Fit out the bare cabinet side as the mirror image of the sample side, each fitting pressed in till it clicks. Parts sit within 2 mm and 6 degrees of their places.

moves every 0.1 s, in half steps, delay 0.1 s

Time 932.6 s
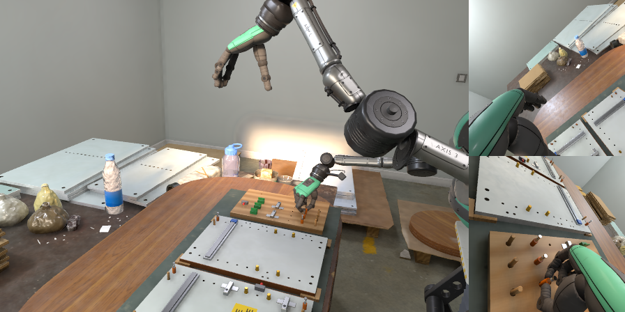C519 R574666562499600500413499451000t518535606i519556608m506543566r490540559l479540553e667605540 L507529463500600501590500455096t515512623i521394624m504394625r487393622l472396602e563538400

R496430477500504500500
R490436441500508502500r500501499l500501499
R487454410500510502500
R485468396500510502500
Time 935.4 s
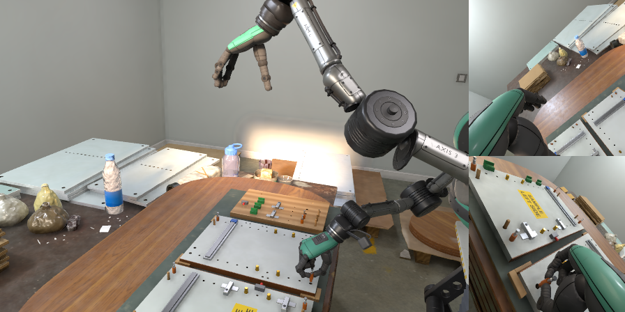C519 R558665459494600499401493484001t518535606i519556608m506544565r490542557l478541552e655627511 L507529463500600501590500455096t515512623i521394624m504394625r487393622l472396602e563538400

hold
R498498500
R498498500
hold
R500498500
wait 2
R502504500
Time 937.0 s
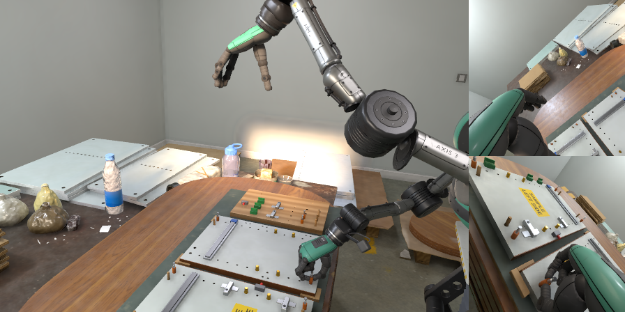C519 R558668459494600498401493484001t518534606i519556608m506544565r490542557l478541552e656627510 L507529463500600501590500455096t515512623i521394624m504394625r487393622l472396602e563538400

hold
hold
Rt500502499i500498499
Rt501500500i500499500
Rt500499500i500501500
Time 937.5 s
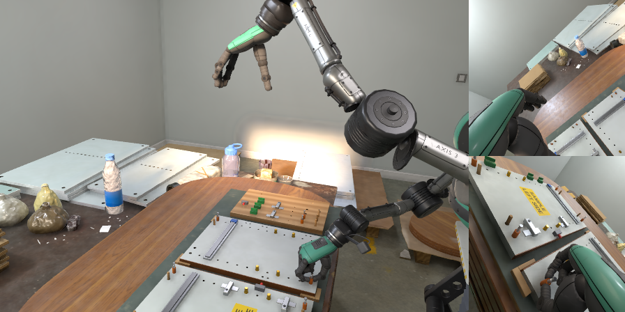C519 R558669459494600498401493484001t518534606i519556608m506544565r490542557l478541552e656627510 L507529463500600501590500455096t515512623i521394624m504394625r487393622l472396602e563538400

Rt500498500i500502500
Rt500497500i500502500
Rt500497500i500503499
Rt500496500i499506500m500499504r500500502l500499502
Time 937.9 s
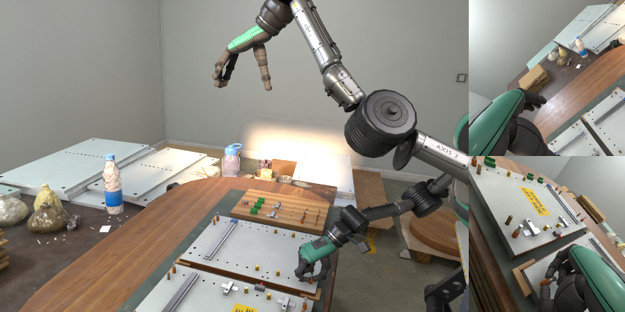C519 R558669459494600498401493484004t518532606i519558608m506544565r490542557l478541552e656627510 L507529463500600501590500455096t515512623i521394624m504394625r487393622l472396602e563538400

Rt500498500m500500506r500500504l500500503
Ri499504500m500499507r500499503l501498505
Rm500500505r500497504l500500503
R500492500m500500502r500498504l500500502
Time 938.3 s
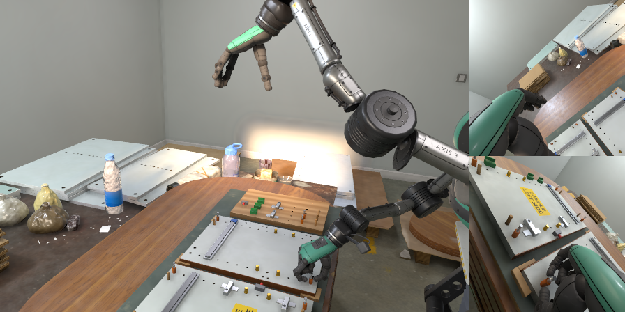C519 R558669459494600498401493484010t518529606i518564608m506543571r490541561l478540556e656627510 L507529463500600501590500455096t515512623i521394624m504394625r487393622l472396602e563538400

R500478500m500500502l500500502
R500464500
R502458500r500501501
R506464501500500498500r500501501l500500501
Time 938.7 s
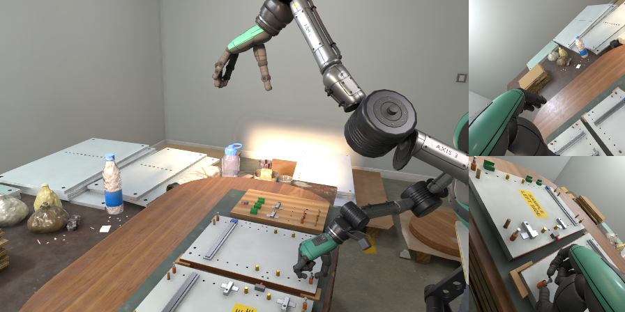C519 R558664459493600498401493484010t518529606i518565608m506543574r490539564l478540558e655627511 L507529463500600501590500455096t515512623i521394624m504394625r487393622l472396602e563538400

R514480501503500494500r500501501
R520494504503500492500l501499501
R522500502503498492500e501494512
R518502502501498494500
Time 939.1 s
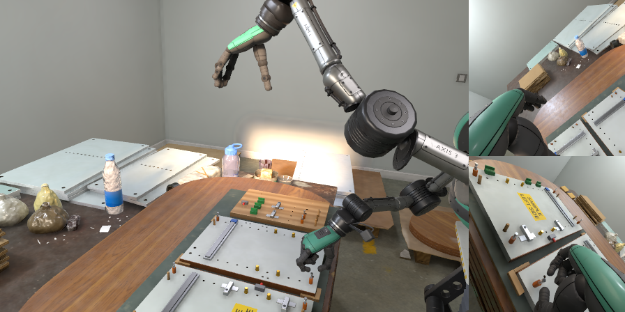C519 R561660459497600499401497484010t518529606i518565608m506543574r490540566l479539559e655626512 L507529463500600501590500455096t515512623i521394624m504394625r487393622l472396602e563538400

R508506501500500496500
R502510500
R500512500
R502514502
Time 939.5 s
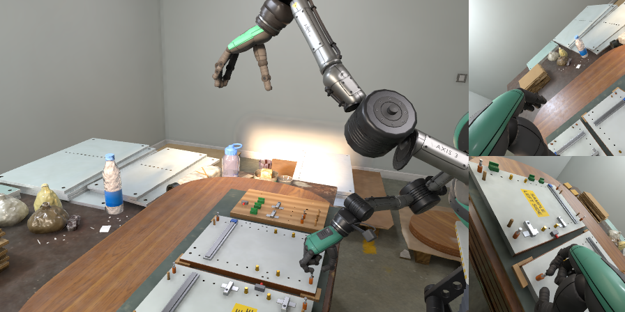C519 R563662460499600500401499484010t518529606i518565608m506543574r490540566l479539560e655626513 L507529463500600501590500455096t515512623i521394624m504394625r487393622l472396602e563538400

R504518502
R504522504
R504526504i500501502
R506530505i499501504
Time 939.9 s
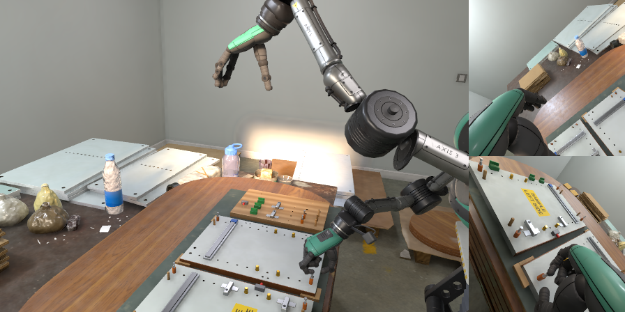C519 R562663460498600499401498484009t518529606i518564605m506543574r490540566l479539560e656626513 L507529463500600501590500455096t515512623i521394624m504394625r487393622l472396602e563538400

R506532505
R508532505i499503506
Ri499504507
Ri498504508
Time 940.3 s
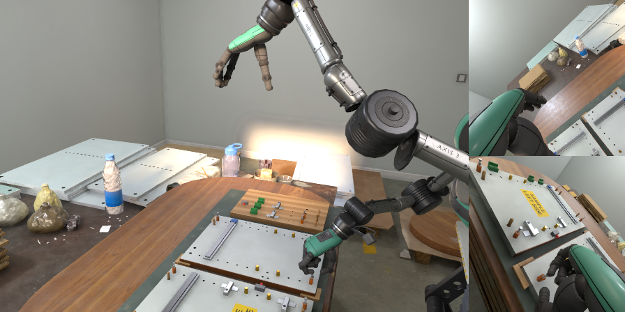C519 R562663460496600498401496484009t518529606i518562604m506543574r490540566l479539560e657626513 L507529463500600501590501455096t515512623i521394624m504394625r487393622l472396602e563538400

Ri498505509
Ri498506509
R508532505i498507509
R506522503i498507509
R502510502i498508509
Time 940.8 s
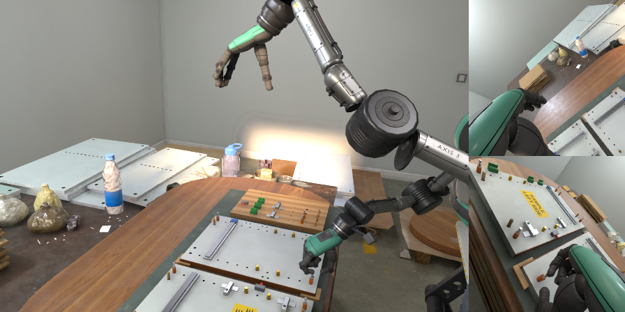C519 R562663460496600498401496484009t518529606i518562605m506543574r490540566l479539560e656626513 L508529463500600501590501456096t515512623i521394624m504394625r487393622l472396602e563538400

R498502500
R496498500i498508507
R496496500
R498494502t499501500i498507504
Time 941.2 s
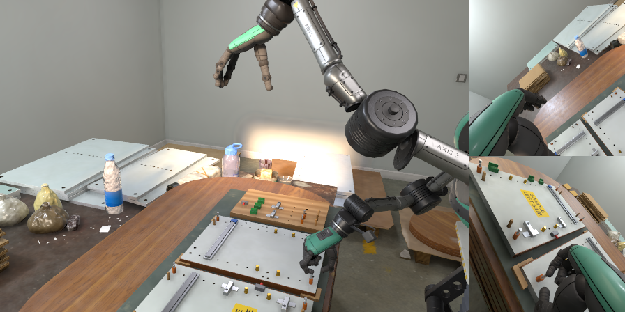C519 R562662459498600499401498484009t518529606i518563610m506543574r490540566l479539560e655626512 L507529463500600501590500455096t515512623i521394624m504394625r487393622l472396602e563538400

R501488508t500501500i499505502
R502478516500502500500t500501500i501497497
R510470539500506500500i501494495
R517472566500508500500i501495495
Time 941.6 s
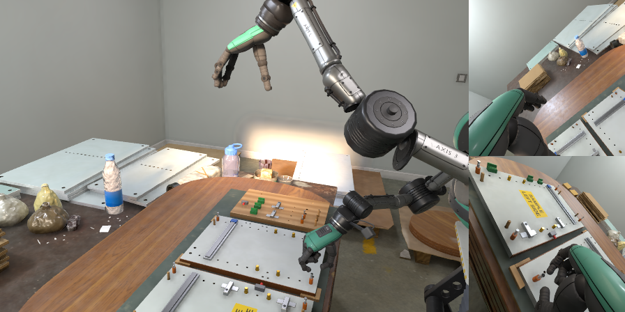C519 R562658461499600499401499485011t518530606i517568612m506543574r490540566l479539560e656625515 L507529463500600501590500455096t515512623i521394624m504394625r487393622l472396602e563538400

R522476593500510500500i501497497
R525480607500510500500
R528484614500510500500
R528486614500512500500
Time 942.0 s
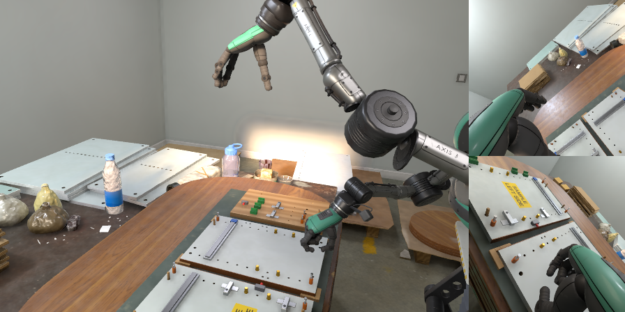C519 R566654477499600500400499491008t518530607i518564608m506543574r490540566l479539560e663622522 L507529463500600501590500455096t515512623i521394624m504394625r487393622l472396602e563538400

R528488614500512500500e555460554
R526488613500512500500
R528494616500510498500
R528498616500510498500
